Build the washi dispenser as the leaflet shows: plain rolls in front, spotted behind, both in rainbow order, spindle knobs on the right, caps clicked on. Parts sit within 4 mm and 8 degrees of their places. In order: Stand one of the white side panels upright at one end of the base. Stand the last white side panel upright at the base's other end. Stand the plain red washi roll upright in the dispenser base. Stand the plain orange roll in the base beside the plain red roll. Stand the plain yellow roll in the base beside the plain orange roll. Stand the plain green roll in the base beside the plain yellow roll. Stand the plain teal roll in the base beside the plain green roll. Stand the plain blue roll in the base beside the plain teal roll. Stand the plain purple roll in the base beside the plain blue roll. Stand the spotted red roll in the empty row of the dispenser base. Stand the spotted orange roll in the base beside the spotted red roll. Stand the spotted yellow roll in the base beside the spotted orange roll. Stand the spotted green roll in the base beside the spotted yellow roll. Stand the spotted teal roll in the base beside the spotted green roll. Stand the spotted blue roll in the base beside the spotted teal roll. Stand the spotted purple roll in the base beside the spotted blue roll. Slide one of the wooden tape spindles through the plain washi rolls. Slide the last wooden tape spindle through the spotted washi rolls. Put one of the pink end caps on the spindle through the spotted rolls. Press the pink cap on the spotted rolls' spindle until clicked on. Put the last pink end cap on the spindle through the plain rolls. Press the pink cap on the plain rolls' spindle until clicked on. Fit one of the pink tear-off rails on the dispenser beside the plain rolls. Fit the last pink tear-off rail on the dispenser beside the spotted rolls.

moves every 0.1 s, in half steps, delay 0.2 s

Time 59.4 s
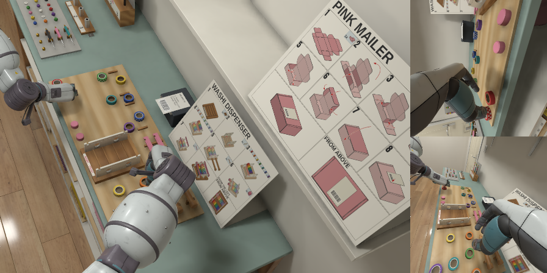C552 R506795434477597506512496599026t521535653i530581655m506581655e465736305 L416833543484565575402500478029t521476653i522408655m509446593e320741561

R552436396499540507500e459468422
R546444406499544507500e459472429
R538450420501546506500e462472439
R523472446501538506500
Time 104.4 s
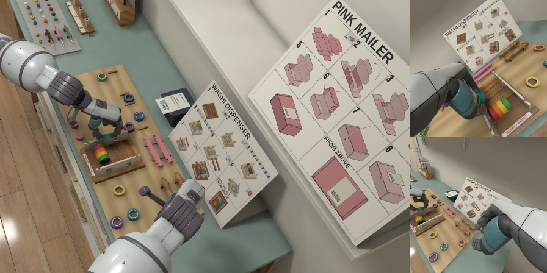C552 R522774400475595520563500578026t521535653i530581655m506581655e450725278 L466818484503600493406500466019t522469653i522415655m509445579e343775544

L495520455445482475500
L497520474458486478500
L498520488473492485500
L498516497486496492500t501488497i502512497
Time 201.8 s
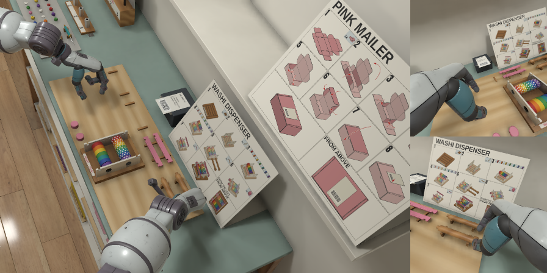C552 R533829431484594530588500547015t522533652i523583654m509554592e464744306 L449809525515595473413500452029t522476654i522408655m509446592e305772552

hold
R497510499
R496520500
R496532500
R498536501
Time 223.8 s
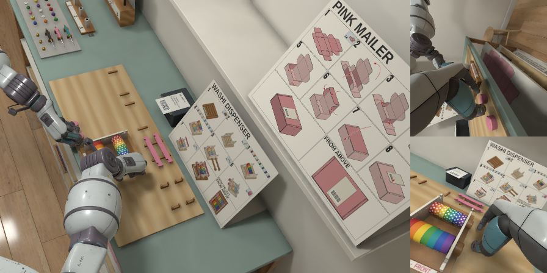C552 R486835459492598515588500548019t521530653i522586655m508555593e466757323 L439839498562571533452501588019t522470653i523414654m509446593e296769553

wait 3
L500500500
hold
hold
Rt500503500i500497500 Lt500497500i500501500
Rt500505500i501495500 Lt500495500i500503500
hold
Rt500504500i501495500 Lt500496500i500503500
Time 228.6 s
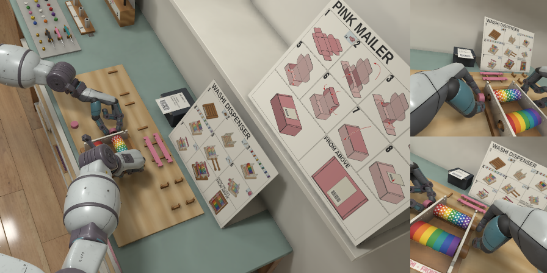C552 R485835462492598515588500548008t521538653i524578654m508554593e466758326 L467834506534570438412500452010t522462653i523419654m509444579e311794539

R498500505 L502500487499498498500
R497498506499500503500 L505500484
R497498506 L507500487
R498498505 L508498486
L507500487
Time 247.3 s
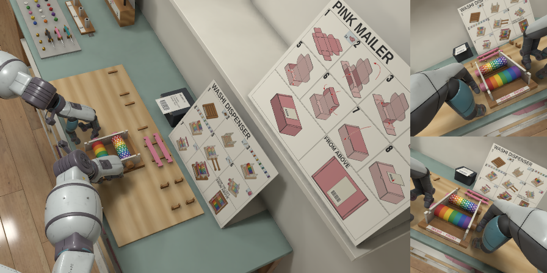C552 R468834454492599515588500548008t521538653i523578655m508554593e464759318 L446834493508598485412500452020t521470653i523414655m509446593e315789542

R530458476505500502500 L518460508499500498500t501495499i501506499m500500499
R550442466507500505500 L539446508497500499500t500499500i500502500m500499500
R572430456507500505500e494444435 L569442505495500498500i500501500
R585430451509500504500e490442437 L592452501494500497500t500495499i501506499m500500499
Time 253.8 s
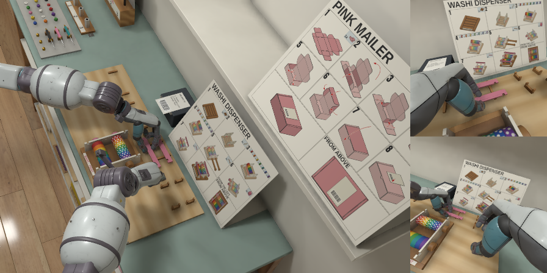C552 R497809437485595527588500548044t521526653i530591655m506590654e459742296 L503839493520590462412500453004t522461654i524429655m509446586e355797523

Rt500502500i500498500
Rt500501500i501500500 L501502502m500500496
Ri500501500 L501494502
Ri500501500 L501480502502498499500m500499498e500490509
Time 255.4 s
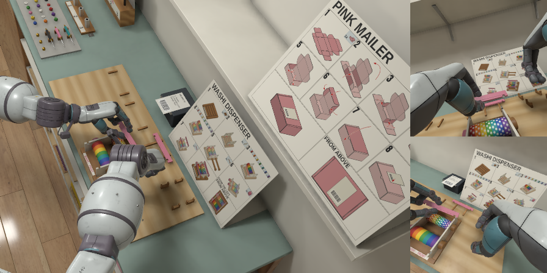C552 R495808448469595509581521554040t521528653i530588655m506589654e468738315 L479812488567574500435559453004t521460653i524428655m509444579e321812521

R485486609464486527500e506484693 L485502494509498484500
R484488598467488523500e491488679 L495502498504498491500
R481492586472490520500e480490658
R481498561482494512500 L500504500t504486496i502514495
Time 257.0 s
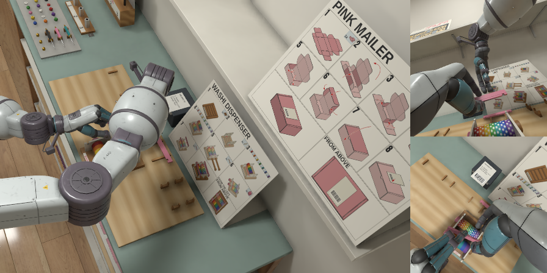C552 R486803484444576466558565549039t521528653i530587655m506588654e469733379 L473810486581558511450576459005t522461653i524427655m509444579e310821510

R481530486t500504500i500495500m500496500
R484518493t500504500i500495500m500496500
R494508497t500504500i500494500m500495500
Rt500504500i500494500m500495500
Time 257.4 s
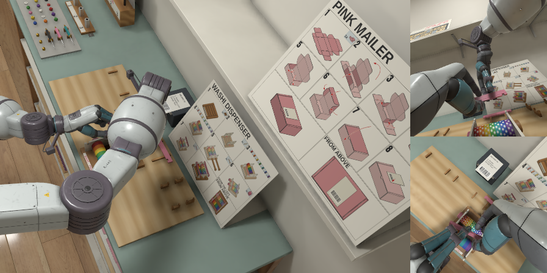C552 R482809481442574465555567551027t522535653i530581655m506583654e469738376 L473810486581558511450576459005t522461653i524427655m509444579e310822510

Rt500505500i500494500m500495500
Rt500505500i500494500m500495500
Rt500505500i500494500m500495500
Rt500505500i500494500m500495500
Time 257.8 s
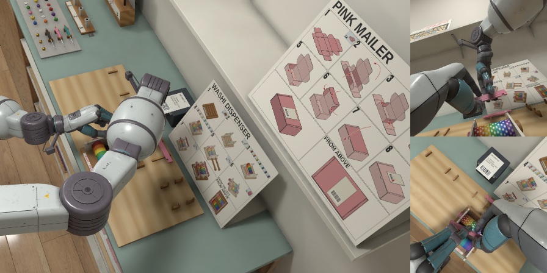C552 R482810481442574465555567550015t522540653i530573655m506577654e470738375 L473810486581558511450576459005t522461653i524427655m509444579e310821510

Rt499505500i500494500m500495500
Rt499505500i500497500m500495500
Rt500500499i500499499m500495500
Rm500495500
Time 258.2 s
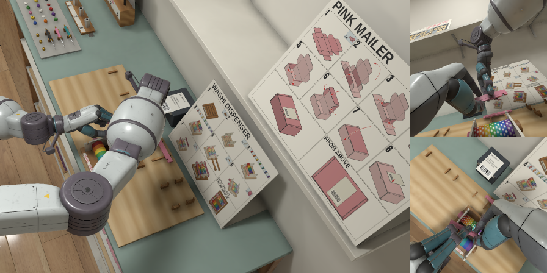C552 R482810481442574465555567550004t521544654i530568656m506570654e470738375 L473810486581558511450576459005t522461654i524427655m509444579e310822510

Rt500507498i500493498m500500499
Rt501515496i499489497m500500499
Rt501521494i499486495m500498498
Rt502520494i499485495m500495498
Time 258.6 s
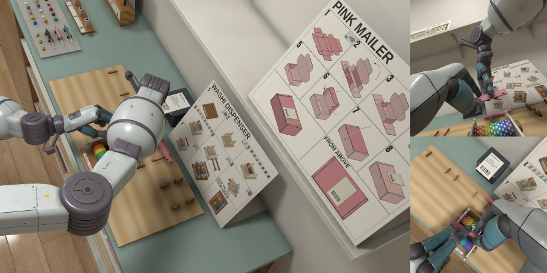C552 R482810481442574465555567550002t522545653i530567655m506568654e470738375 L473810486581558511450576459005t522461654i524427655m509444579e310821510

Ri499485494
Rt502518494m501494497
hold
hold
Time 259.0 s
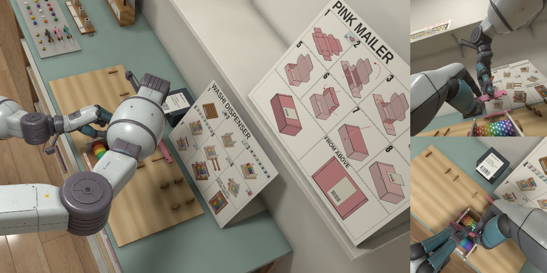C552 R482810481442574465555567550001t521547653i529567656m505568654e470738375 L473810486581558511450576459005t522461654i524427655m509444579e310822510

Lt501496499i501504499
L500500500t500499500i500501500
Lt500501500i500499500
hold
Lt500501500i500499500
Lt500501500i500499500
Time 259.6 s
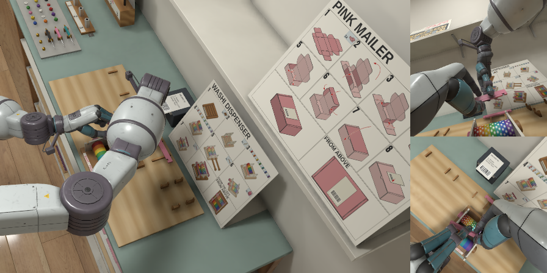C552 R482810481442574465555567550001t521547653i529567655m506568654e470738375 L473810486581558511450576459007t522462654i524426656m509444579e310822510

Lt500505500i499495500m500500501
Lt500507499i499491499m500499504
Lt499505499i499493499m500502508
Lt499501500m500502510
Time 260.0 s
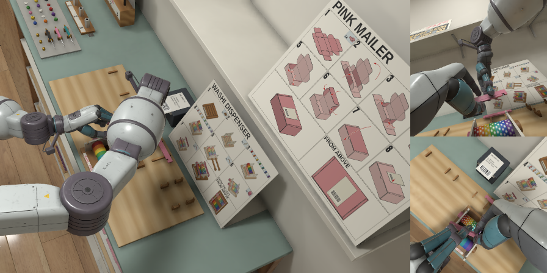C552 R482810481442574465555567550001t521546653i529567655m506568654e470738375 L473810486581558511450576459012t522466654i524423655m509444579e310822510

Lt500498500
Lt500497500m500499504
Lm500500503
hold
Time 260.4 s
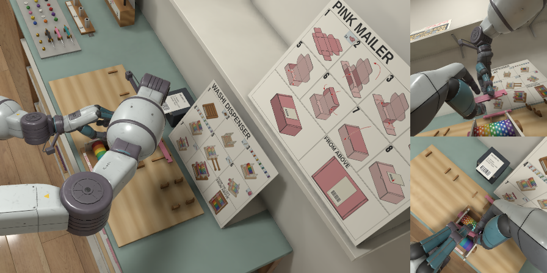C552 R482810481442574465555567550001t521546653i529567655m506568654e470738375 L473810486581558511450576459016t522468653i523417655m509446589e310822510

L496498500
L490494499m499500501
L482486501499502503500
L472480504498502508500m500500501
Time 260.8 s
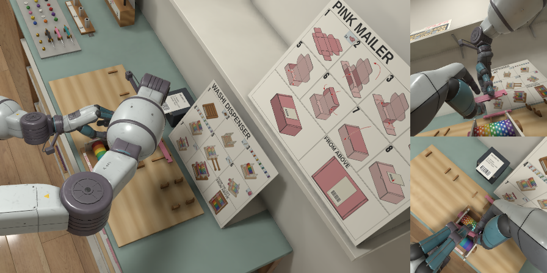C552 R482810481442574465555567550001t521546653i529567655m506568654e470738375 L472810486581558511450576459014t522466653i523417655m509446592e309822510

R496500497503502496500 L468478520492502518500
R490502494507504492500 L465486544486504533500e497424593
R472506483511508483500e513490438 L466492574481506545500e495392619
R449514469518514474500e516488404 L460500597480506550500e486370624
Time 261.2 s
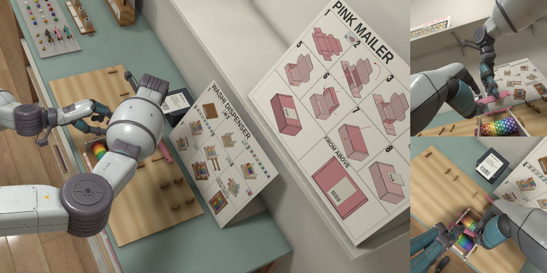C552 R481810481443575466556565551001t521546653i529567655m506568654e470738375 L466806489575566507443570457014t522466653i523417655m509446593e307817517

R426520457523520467500e512492386 L456502611478506551500e478362613
R409526447525522463500e507502389 L453504617477506549500e474364597
R414528452525520466500e502508412 L459504612474506549500
R431530463520516471500 L466506599474506549500
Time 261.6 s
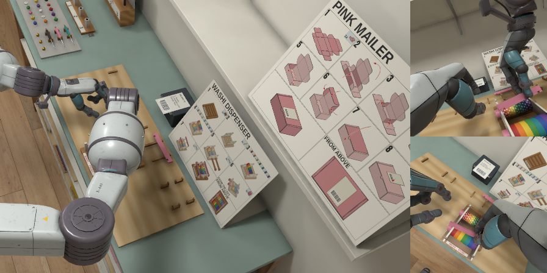C552 R470814475457589483573545551001t521547653i529567655m506568654e473736358 L457808508549587493422540451014t522466653i523417655m509446593e304793540

R459526479513510479500 L479502573476506543500
R482524492506506490500 L489502543482506530500
R497514499 L498500517489504517500
hold
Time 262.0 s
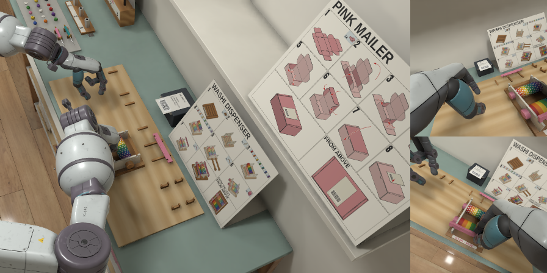C552 R459820468475597499585523547001t521546653i529567655m506568654e472739344 L449809525520595476413506451014t522466653i523417655m509446593e303773552

R499500498500500500500 L499498498
hold
hold
hold
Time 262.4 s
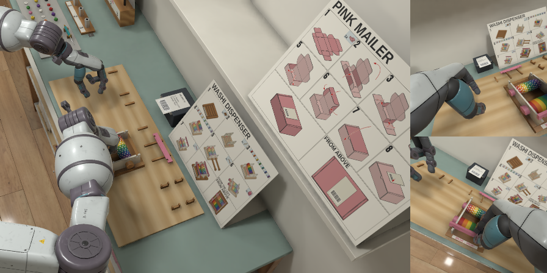C552 R459821468475597499586522547001t521546653i529567655m506568654e472740343 L449809526515595473412500452014t522466653i523417655m509446593e305771553

hold
hold
R499508498504502503500
R500514496509504504500
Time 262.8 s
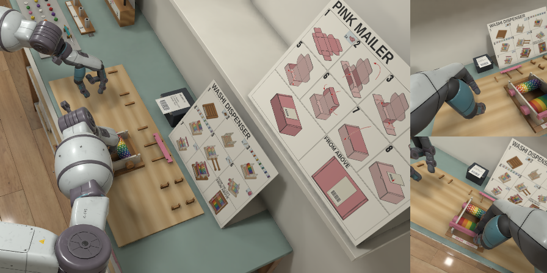C552 R459821468475597499586523547001t521546653i529567655m506568654e472741343 L449809526515595473412501452014t522466653i523417655m509446593e305771553

R500516496
R502510499
R501508502
R500508500501500502500
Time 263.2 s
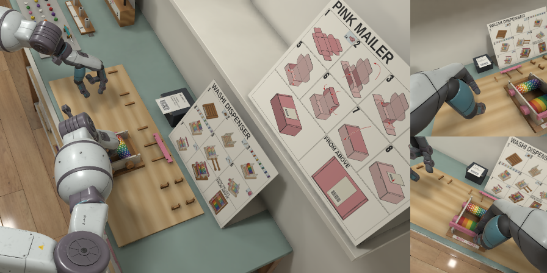C552 R458824468473596503586522546001t521546653i529567655m506568654e472743341 L449809526515595473412501452014t522466653i523417655m509446593e305771553

hold
R503502496500500500500
R502502499498500497500
R500504500495500496500
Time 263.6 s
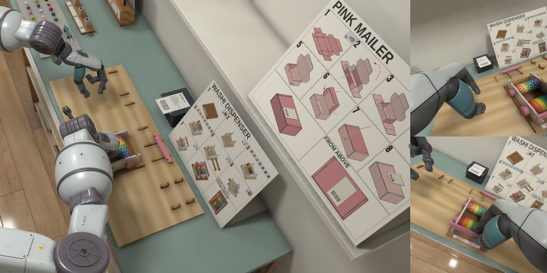C552 R458825468472596504586523546001t521546653i529567655m506568654e471744340 L449809526515595473412501452014t522466653i523417655m509446593e305771553

R497504504494500497500
R497506504494500497500
Re502492515
R500508500
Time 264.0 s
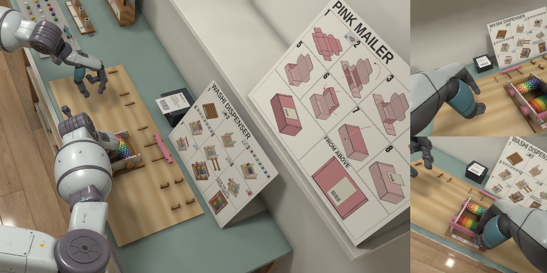C552 R459825468475597501586522545001t521546653i529567655m506568654e472744342 L449809526515595473412501452014t522466653i523417655m509446593e305771553

R503508501501500497500
R503508501502500492500
R496508497510500481500
R491508496515500473500
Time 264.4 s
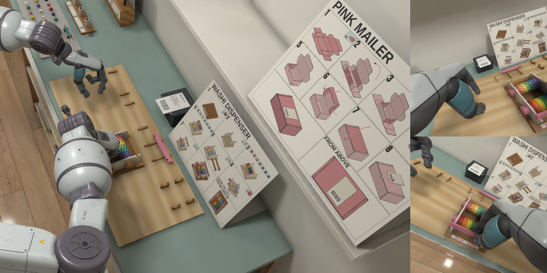C552 R459826468477597500587521545001t521546653i529566655m506568654e472743344 L449809526515595473412501452014t522466653i523417655m509446593e305771553

R490508494515498473500
R491508496512498480500
R495508498505500488500e498508497
R497508499e500500504
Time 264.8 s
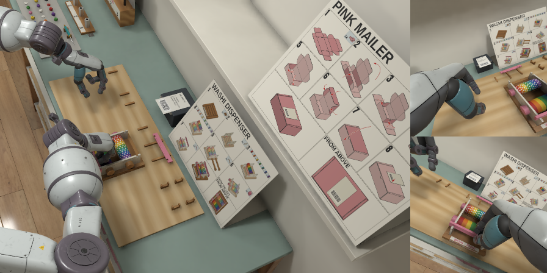C552 R458827468493599509588502547001t521546654i529566655m506568654e471746341 L449809526515595473412501452014t522466653i523417655m509446593e305771553

hold
hold
hold
hold
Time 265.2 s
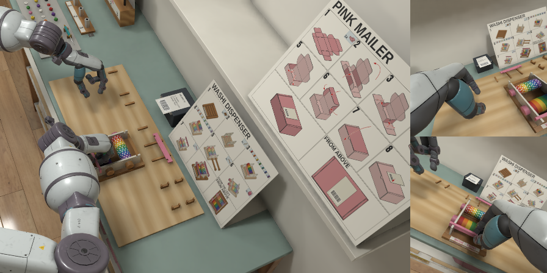C552 R458828468496599510589498546001t521546654i529566655m506568654e471747341 L449809526515595473412501452014t522466653i523417655m509446593e305771553

hold
R500500500t502514495i500490496m500496498 L515506494t500499500i500501500
Rt501505499i500496499m500499500 L536510487497500499500t500498500
R500500500t500499500i500500499m500501500 L567520472495500498500t500493499i501506499m500500498
Ri500501500 L593526462494500497500t499500500i499500500m499500500
Rt500499500 L613534451495502496500t500495499i501505499m500500499
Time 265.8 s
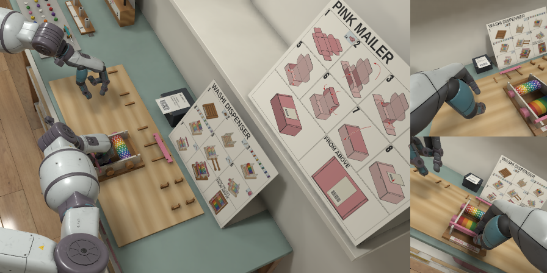C552 R458828468496599510589498546001t521546653i529567655m506568654e471747341 L452810525515595472412500452013t522465653i523418655m509446593e308773552

R500498500m500501500 L619534450495500496500t500503501i500498501m500500501e614540458
R500488500t500497500i500502500m500503500 L620534448496500497500e614532453
R503476498503500501500t501494499i500508499m500507500 L621534449498500497500e611530445
R519460485505500502500i500509499 L621536449497500495500e608526440
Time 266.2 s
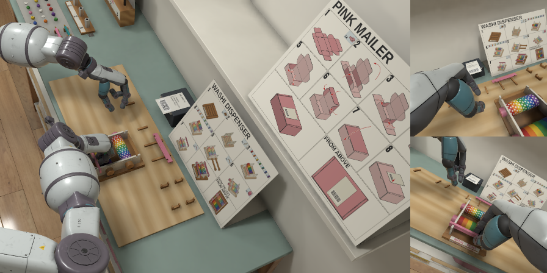C552 R458828468496599510589498546005t520544654i529569656m506570654e471747341 L474816516517593468412500453008t522462653i524421654m509446592e329782545

R539452467507498505500t501498499i500505499m500503500 L616540449497500495500t500501500
R567452444508498507500t500501500 L607542454497500495500
R590462427511500508500i501499500e485464387 L592544460495500496500
R602470416511500508500e477466380 L563542474
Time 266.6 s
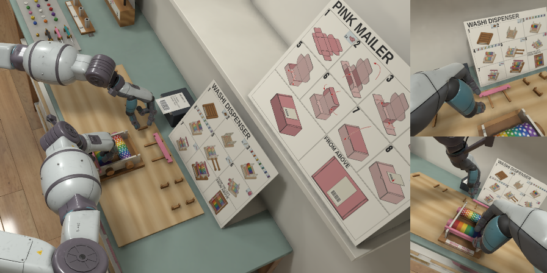C552 R462821465495599513588498547017t521539653i529577654m506576654e471743334 L498823506518592465411500453012t522465654i523419655m509446593e352787533

R604470415510498506500e472468387 L534528488498498497500
R599472418510498506500e469472398 L512514498
R591476425511500508500e469476414 L500508500
R571482442510500506500e475484438
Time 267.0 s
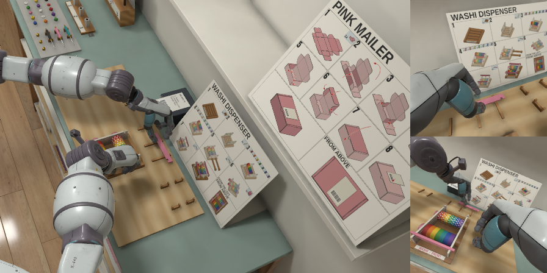C552 R482814449490597520588499548015t521540653i530576654m506576654e467736311 L513831499519590462411500454012t521465654i523419655m509446593e364789524

R548490462507500505500
R520500482
hold
hold
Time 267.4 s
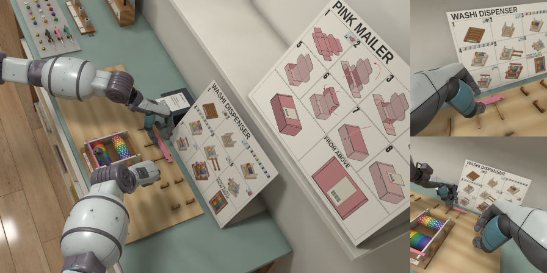C552 R496810437485595527588500548015t521540653i530576654m506576654e462733298 L513832499520590462412500453012t521465654i523419655m509446593e364790523

R498500501
R500500500
hold
hold
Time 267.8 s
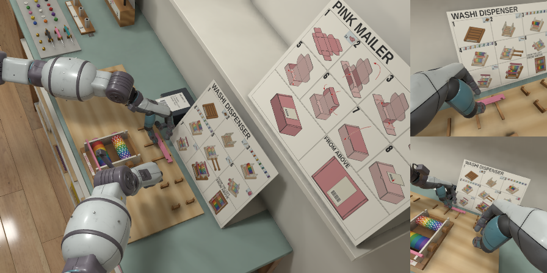C552 R497809437485595527588500548015t521540653i530576654m506576654e461732297 L513832499520590462412500453012t521465654i523419655m509446593e364790523

hold
L500508500
L502520499
L501532497
L500536500
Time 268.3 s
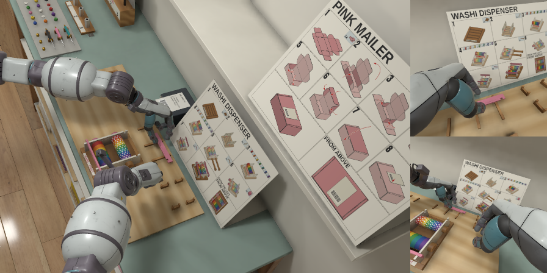C552 R497809437485595527588500548015t521540653i530576654m506576654e461732297 L513832499520590462412500453012t521465654i523419655m509446593e364790523

L498530501
L500520500
L500508500502500499500
L500504500
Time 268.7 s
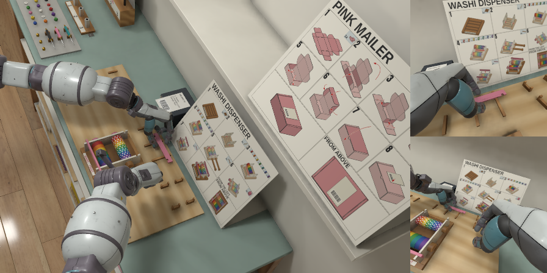C552 R497809437485595527588500548015t521540653i530576654m506576654e461733297 L513839499520590462412500453012t521465654i523419655m509446593e364792521

hold
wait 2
Rt500496500i500504500m500504500 Lt499496500i500504500
Rt500492500i500508500m500508500 Lt499494500i500506500
Rt500489500i500510500m500511500 Li500506500
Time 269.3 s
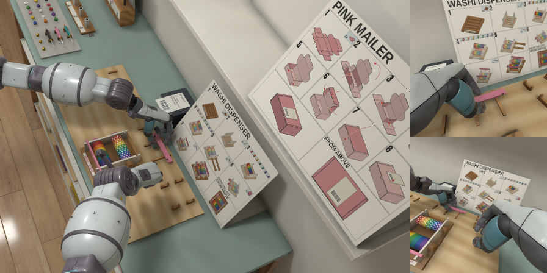C552 R497809437485595527588500548015t521540653i530576654m506576654e461733297 L513839499521590463412501453013t522465653i523419655m509446593e364793521

Rt500491500i500509500m500509500 Lt500493499i501506500
Lt500493499i501506500
Lt500495499
Lt500492498i501506498m500500499
